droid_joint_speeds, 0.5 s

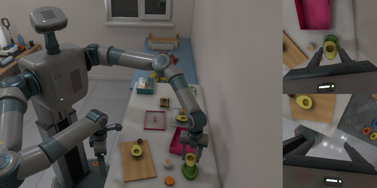R joints 85 37 -90 125 84 -90 43, 481 -137 176, 0 0 -100, 70 -71 0, 128. L joints 94 15 -126 56 -65 64 -34, 772 181 95, 0 0 -100, 92 39 0, 61. Torso joints 821. Base. Camera 1018 -550 989, -50 66 -56, 80 59 -2

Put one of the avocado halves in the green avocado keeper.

[0.00, 0.00, 0.00, 0.00, 0.00, 0.00, 0.00, 0.00, -0.03, -0.01, 0.00, -0.04, 0.00, -0.01, 0.03, 0.54, 0.000, 0.000, 0.000, 0.000]
